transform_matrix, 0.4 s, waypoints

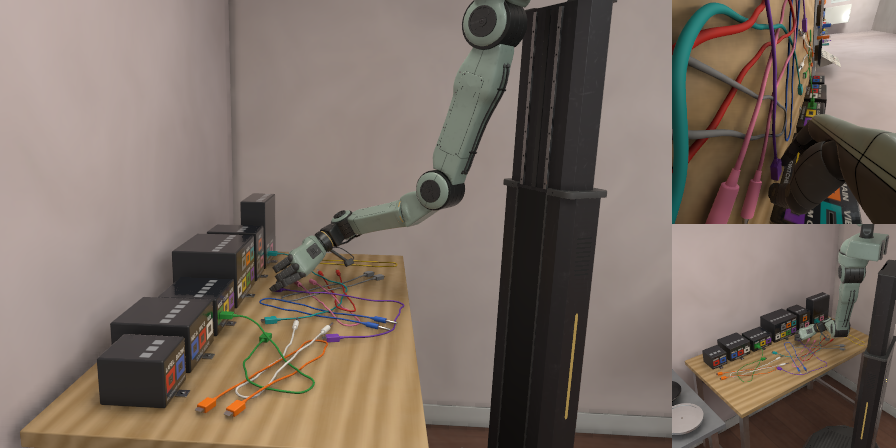R 505 -355 21, 67 -41 -62, 52 85 0, 17, tips 20 31 149, 20 82 150, 8 52 88, -13 48 79. Base. Camera 862 1182 525, -32 -93 -20, -95 32 1
matrix: -0.529 0.520 0.671 0.505 0.321 0.854 -0.409 -0.355 -0.785 -0.001 -0.619 0.021; gripper: 0.017; thumb: 0.020 0.031 0.149; index: 0.020 0.082 0.150; middle: 0.008 0.052 0.088; ring: -0.013 0.048 0.079
base: 0.000 0.000 0.000

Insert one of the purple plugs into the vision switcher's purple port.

matrix: -0.502 0.581 0.640 0.502 0.356 0.814 -0.459 -0.349 -0.788 -0.003 -0.616 0.019; thumb: 0.020 0.031 0.148; middle: 0.007 0.053 0.090
